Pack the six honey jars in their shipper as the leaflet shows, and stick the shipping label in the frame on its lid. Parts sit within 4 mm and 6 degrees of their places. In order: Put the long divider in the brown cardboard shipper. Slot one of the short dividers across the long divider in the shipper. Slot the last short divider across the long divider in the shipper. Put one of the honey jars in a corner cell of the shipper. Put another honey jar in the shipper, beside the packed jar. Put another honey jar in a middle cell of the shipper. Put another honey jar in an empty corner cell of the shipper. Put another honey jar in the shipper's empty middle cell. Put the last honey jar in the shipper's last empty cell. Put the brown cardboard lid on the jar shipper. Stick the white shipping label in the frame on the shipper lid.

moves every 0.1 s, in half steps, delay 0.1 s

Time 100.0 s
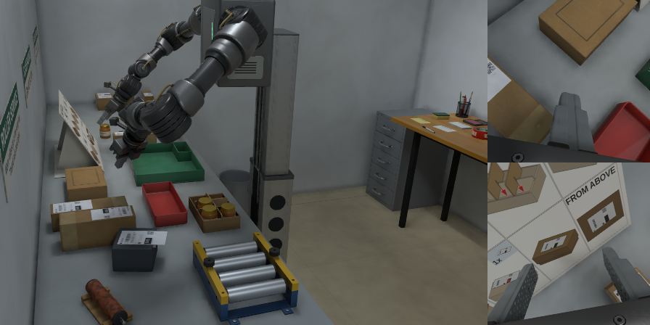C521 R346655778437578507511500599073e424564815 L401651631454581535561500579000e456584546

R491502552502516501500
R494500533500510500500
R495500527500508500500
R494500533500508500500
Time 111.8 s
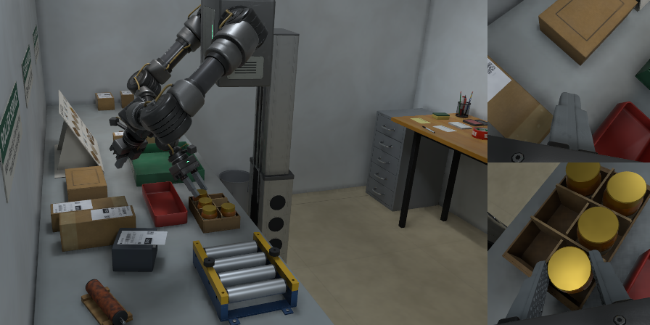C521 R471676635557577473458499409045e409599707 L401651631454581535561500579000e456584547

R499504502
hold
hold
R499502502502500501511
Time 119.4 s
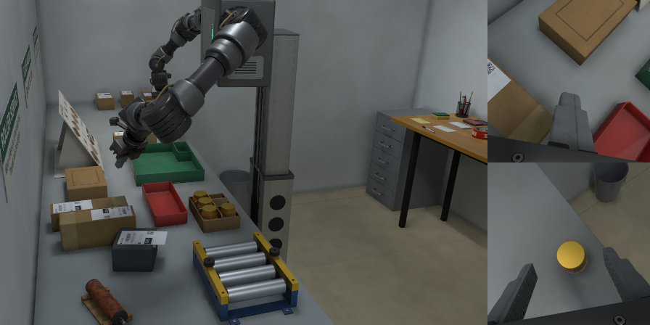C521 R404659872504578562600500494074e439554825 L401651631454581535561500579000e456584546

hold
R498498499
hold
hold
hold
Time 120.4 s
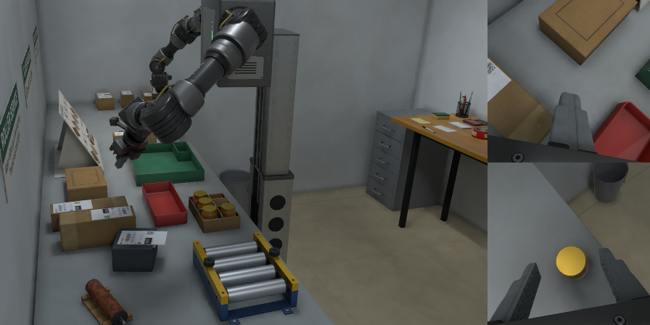C521 R404664876504578562600500493066e437560823 L401651631454581535561500579000e456584546

R499558524
R501552512
R501540503
R500530500503500499500
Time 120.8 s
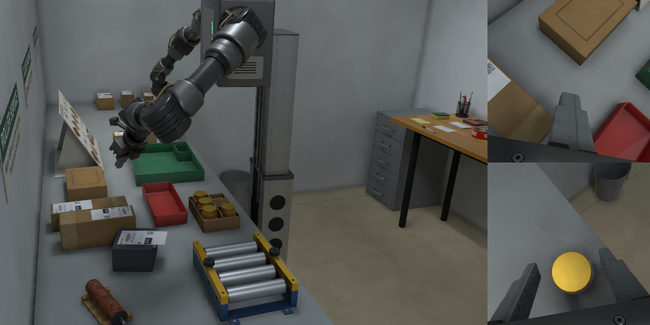C521 R404675880504578562600500493066e434571817 L401651631454581535561500579000e456584546

R501518498
hold
hold
R500498500500500500471
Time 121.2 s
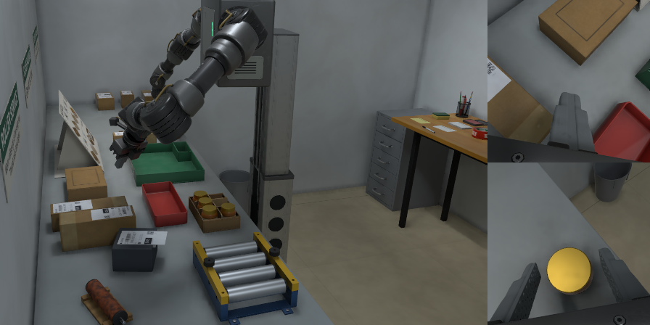C521 R404678880505578563600500493066e433574815 L401651631454581535561500579000e456584546

hold
hold
hold
hold
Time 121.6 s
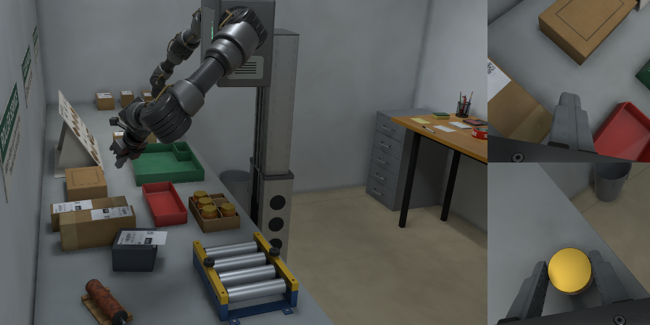C521 R404678880505578563600499493045e433574815 L401651631454581535561500579000e456584546

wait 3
R500482500
R500462500
R501436503
R501420498
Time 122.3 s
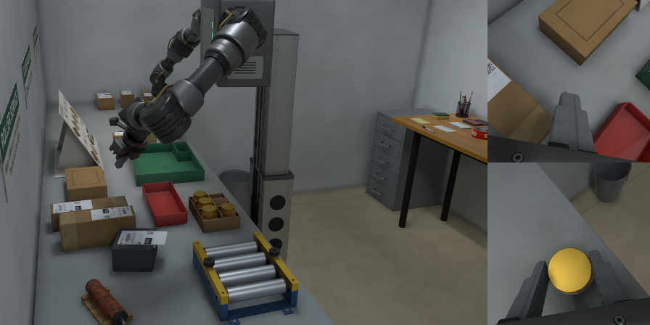C521 R404674880505578563600499493045e434570818 L401651631454582535561500579000e456584546

R499402497
R492396489500496500500
R475416469500486500500
R455446447500476500500
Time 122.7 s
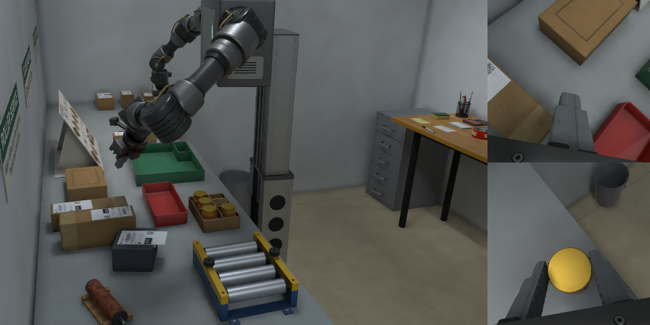C521 R403656879504578563600500494045e439553825 L401651631454581535561500579000e456584546

R439474427500468500500
R431488417500462500500
R432496410500460500500
R435496412499462502500
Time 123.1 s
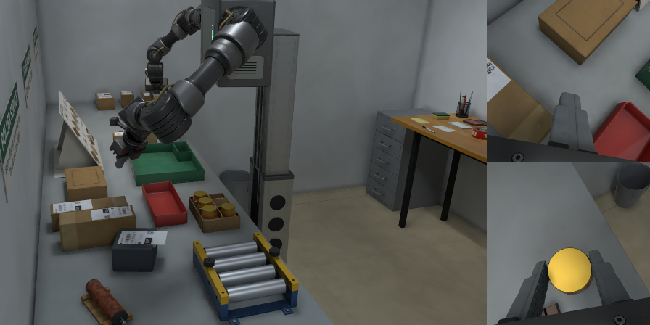C521 R392648865490578562599499516045e440547827 L401651631454581535561500579000e456584546

R439496410499462502500
R442496411500460500500
R450496413500462500500
R454496415500462500500
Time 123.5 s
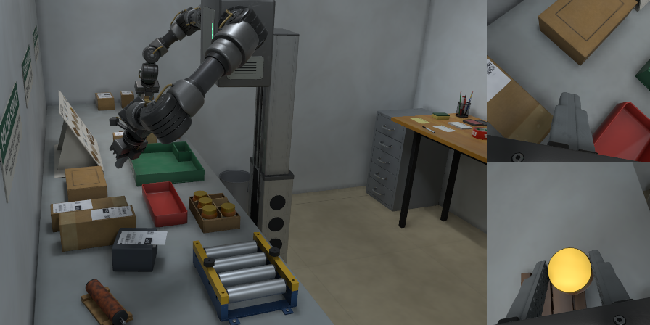C521 R379648847473578557590500543045e439548826 L401651631454581535561500579000e456584546

R458496413500462500500
R460496412498460499500
R467494411498460499500
R470494410500460500500
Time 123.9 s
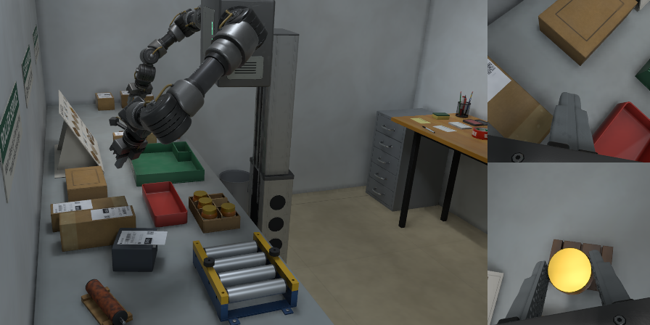C521 R370647829459578548575499566045e438549825 L401651631454581535561500579000e456584547

R475496410499460502500
R479496410499460502500
R485496411500460500500
R488496410500460500500e491504495
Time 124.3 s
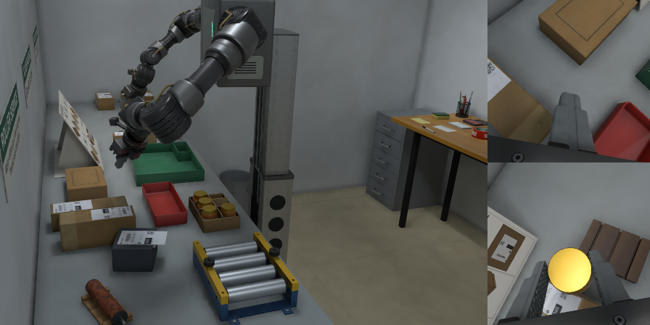C521 R364646810447578534553500585045e438551825 L401651631454581535561500579000e456584546

R492496410500460500500
R494494411499460502500
R501496412500460500500
R505496412500460500500
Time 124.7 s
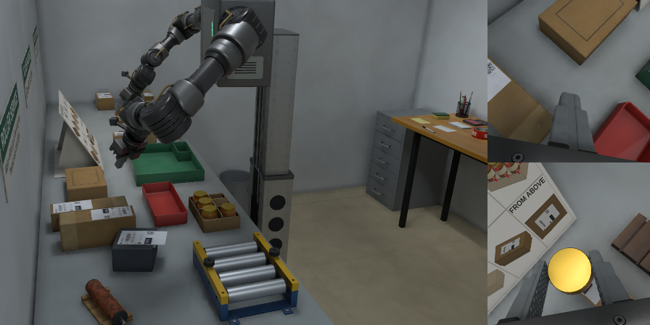C521 R362646791440578517527500596045e436552824 L401651631454581535561500579000e456584546

R508496412500460500500
R511496413498462499500
R516496413498460499500
R518494413499460502500
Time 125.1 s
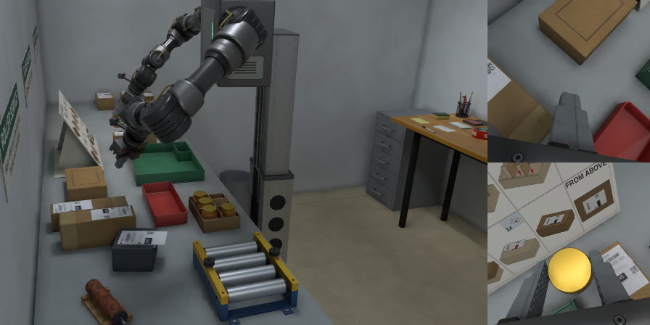C521 R364645773438578499498500600045e435555823 L401651631454581535561500579000e456584546

R524496415499460502500
R526496415500460500500
R531496415500460500500
R531496415500460500500
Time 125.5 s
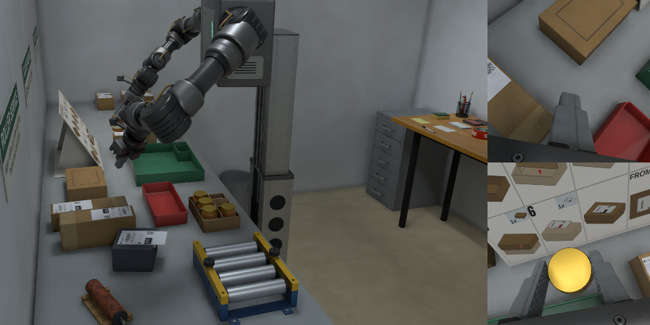C521 R368644756440578481470500595045e433558821 L401651631454581535561500579000e456584546

R536498417498460499500
R538496418498462499500
R542496418500462500500e479516484
R545496418500460500500
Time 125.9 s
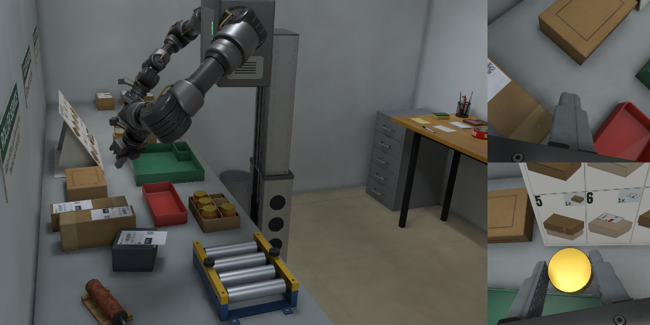C521 R375644738448578465444500583045e431562819 L401651631454581535561500579000e456584546

R548498421500460500500
R552498421500460500500
R554498422500460500500
R558498424498460499500
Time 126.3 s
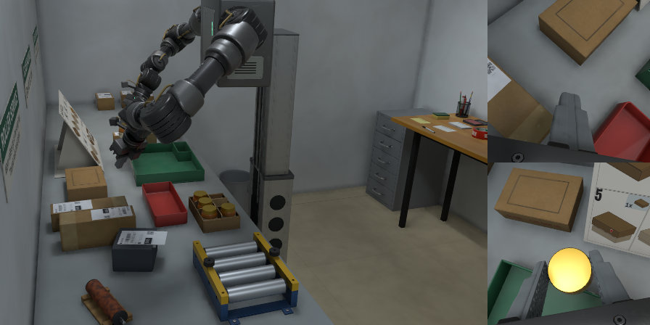C521 R387644719462578450421500561045e425568813 L401651631454581535561500579000e456584546

R560500423498460499500
R562500424500460500500
R564498425500460500500
R566498426500460500500e461526453
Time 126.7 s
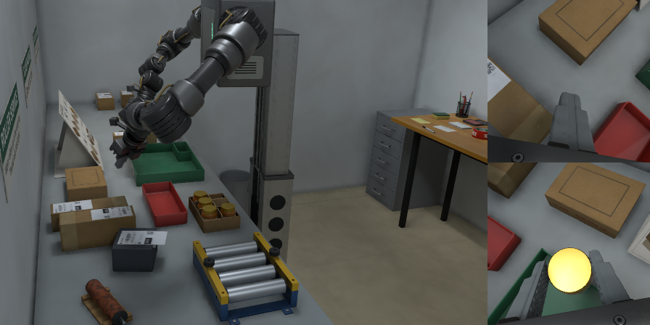C521 R398644705476578442408500539045e420573808 L401651631454581535561500579000e456584546

R568500430500462500500e461526448
R571500429500460500500
R572500431498460499500
R574500432498460499500
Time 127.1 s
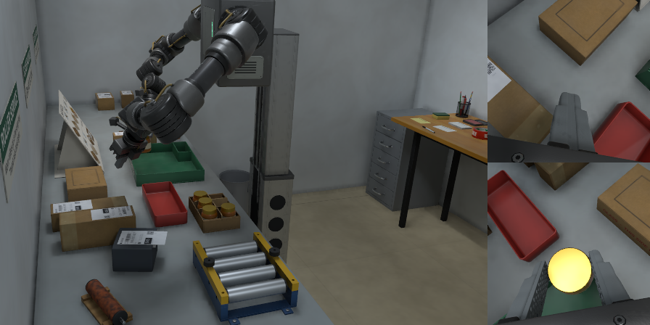C521 R414644688495578437400500507045e411581793 L401651631454581535561500579000e456584547

R578500432500460500500
R577500434500460500500
R579502435500460500500
R581502436500460500500
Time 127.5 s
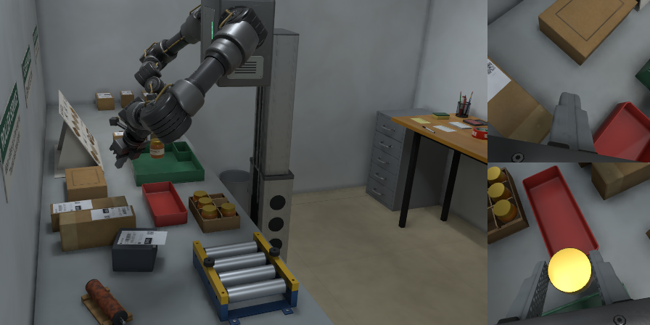C521 R428644676511578438402500482045e405587781 L401651631454581535561500579000e456584547

R582502437500460500500e468522393
R583504440501462498500e474518390
R582502441500462500500
R578502446500464500500
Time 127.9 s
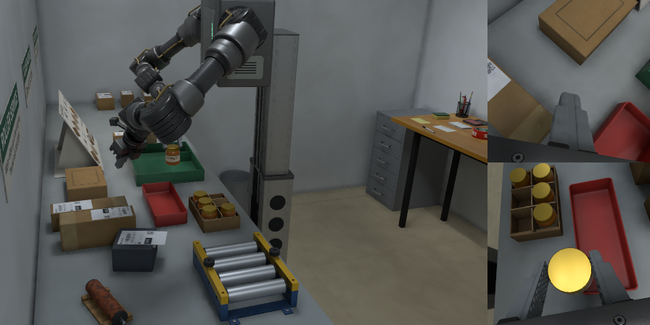C521 R445645663529578444411500455045e399592759 L401652631454582535561500579000e456584547

R582504446500462500500
R587504446500462500500
R588504444500462500500
R589504445500460500500
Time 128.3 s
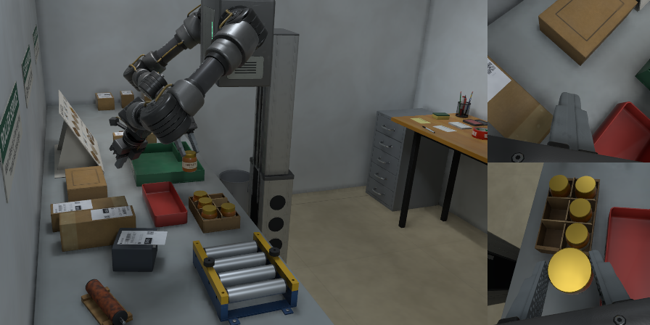C521 R462646652542578454426500433045e399595736 L401651631454581535561500579000e456584547

R589506447500460500500
R585506449500462500500
R572504456500468500500
R556502466498476499500
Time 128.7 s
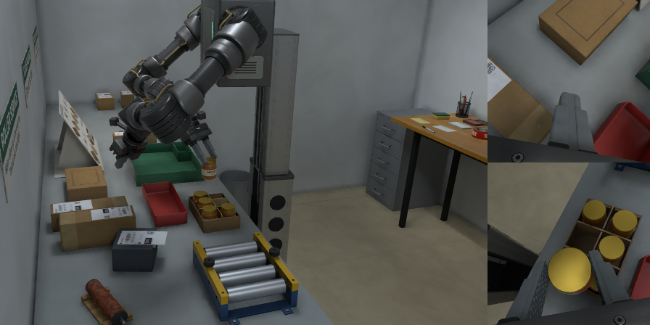C521 R482648639555578469451500413045e407596706 L401651631454581535561500579000e456584547

R532500483498486499500
hold
hold
hold
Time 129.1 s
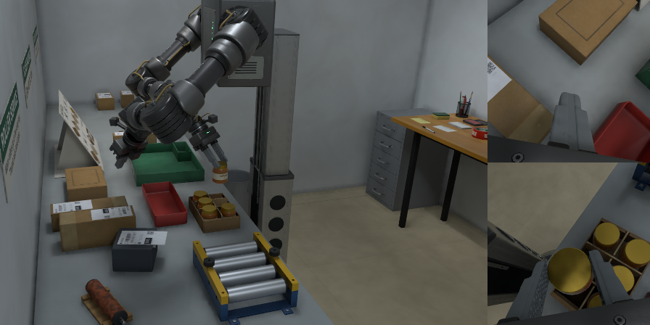C521 R488648636557578474459500409045e409596701 L401651631454581535561500579000e456584547

hold
hold
R501500498
hold
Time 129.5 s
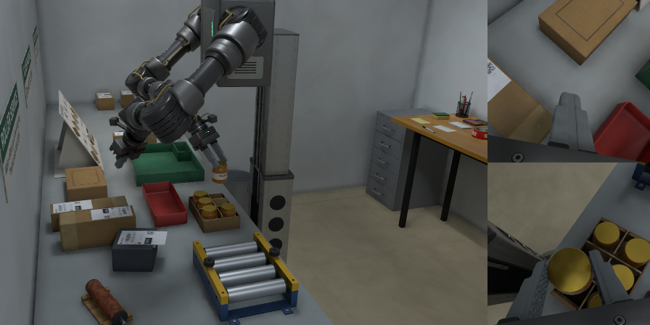C521 R488648636557578474458500409045e409596702 L401651631454581535561500579000e456584547

hold
hold
R507510483
R512522464
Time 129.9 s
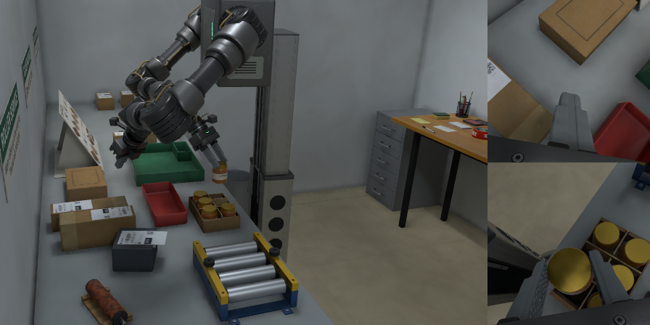C521 R488649636557578474458500409045e410596701 L401651631454581535561500579000e456584547

R517538455
R515548458
R508550475
R502544492
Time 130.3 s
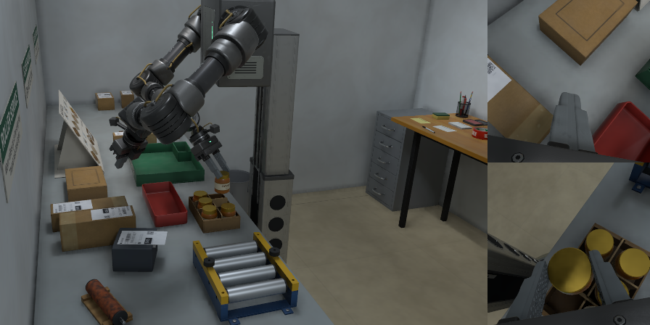C521 R491657627558577474459500409045e417599695 L401651631454581535561500579000e456584547

R499538502
R498532504
R499536502502500501500
R500542500
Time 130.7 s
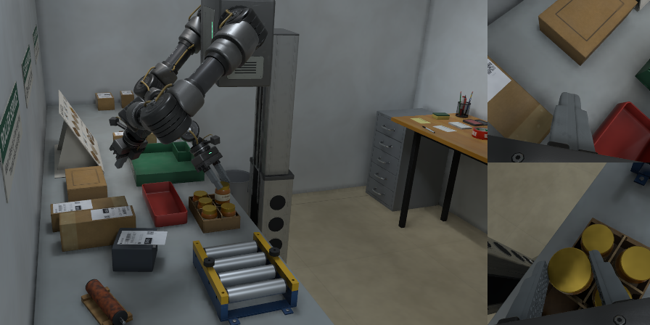C521 R491664627558577474458500409045e418601696 L401651631454581535561500579000e456584547

R501544498
R500544500
R499534502
R499524502
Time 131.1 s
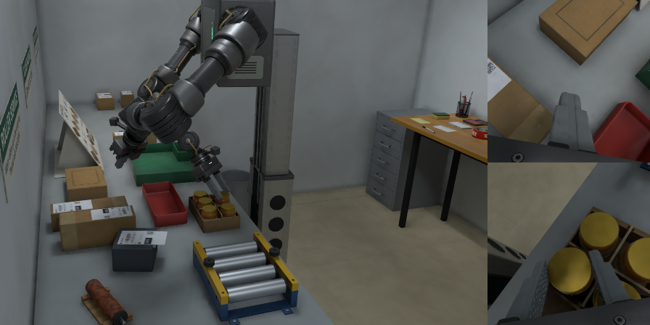C521 R491674626557578475459501409045e422604696 L401651631454581535561500579000e456584547

hold
R500502500
hold
hold
R500504500500500500510
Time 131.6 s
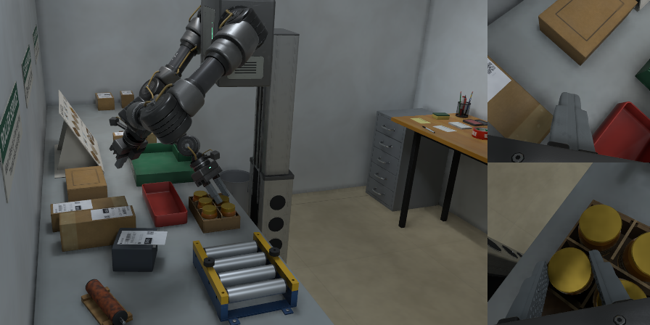C521 R491677627557578474459500409045e423605697 L401651631454581535561500579000e456584547

hold
hold
hold
R500488500
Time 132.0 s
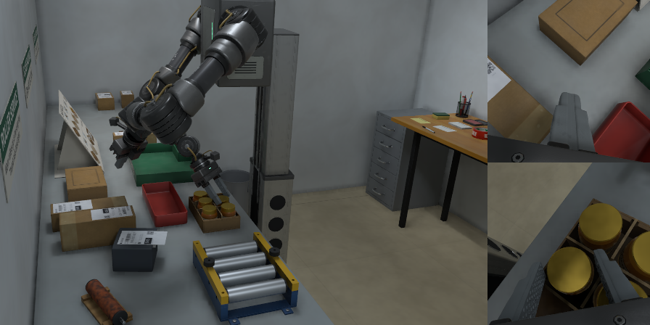C521 R491677627558578474459500409055e423605697 L401652631454581535561500579000e456584547

R499468502
R499446502
R499428502
R486424509500508500519
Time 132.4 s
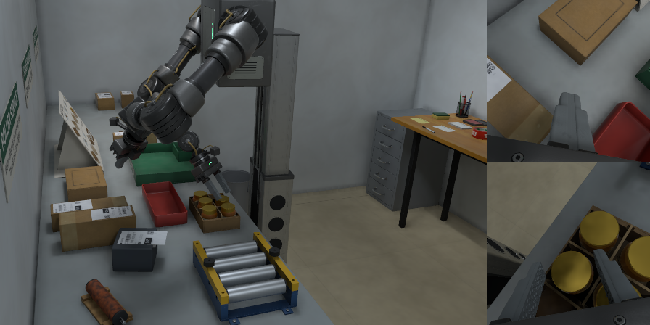C521 R491669627557578474458500409055e419602696 L401651631454581535561500579000e456584547

R471432525500518500500
R450450544500526500500
R436472557498534499500
R428486564499538497500
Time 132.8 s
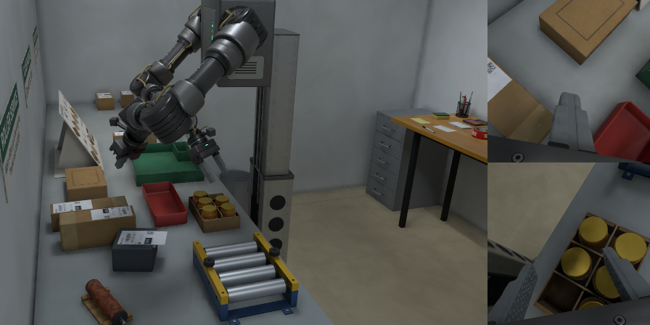C521 R485657631554578468449500414074e412600704 L401651631454581535561500579000e456584546

R425492567499540497500
R427492566498540499500
R429494567500540500500
R431494568500540500500
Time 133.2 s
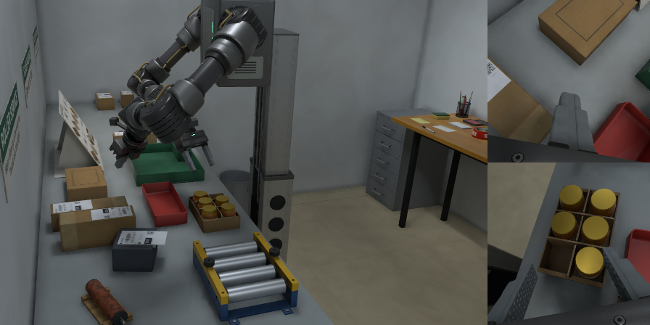C521 R470655645543577453427500432074e405601729 L401651631454581535561500579000e456584546

R430494570498540499500
R431494572498540499500
R434494571498540499500
R435496572498540499500
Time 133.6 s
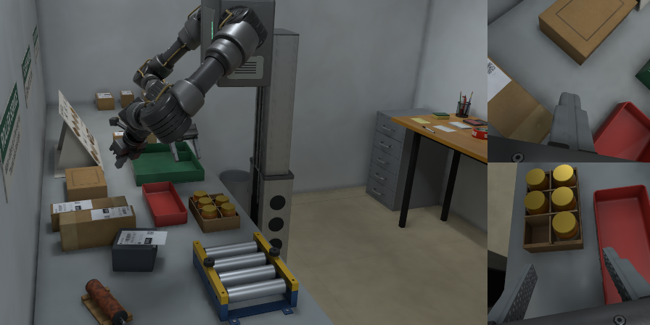C521 R455653659528577442410500456074e406600756 L401651631454581535561500579000e456584546

R435496572500540500500
R436496575500542500500
R438496576499540502500
R439498579499540502500
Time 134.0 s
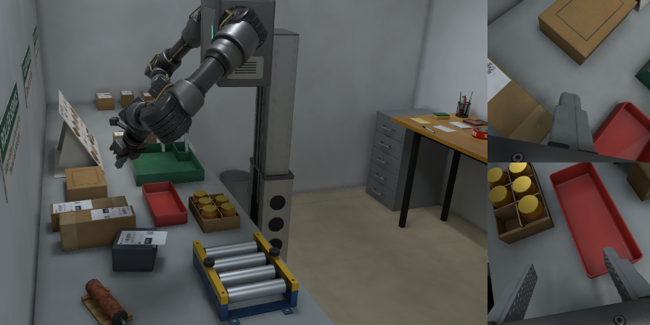C521 R442652674511576436401500484074e413596780 L401651631454581535561500579000e456584547

R441498580497540501500
R443498579498540499500
R446498578500540500500
R447498581499542502500
